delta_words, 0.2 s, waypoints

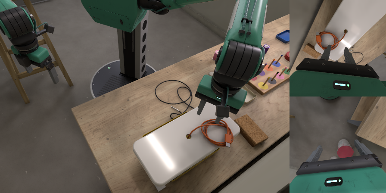R -354 539 518, 0 100 0, 91 0 -41, 110. L 204 489 325, 0 100 1, -87 -1 50, 44. Camera 664, 3 78 62, 100 -3 0

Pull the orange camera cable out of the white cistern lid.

R right 0 tipaway 0 L up 1 near 6 tipaway 0
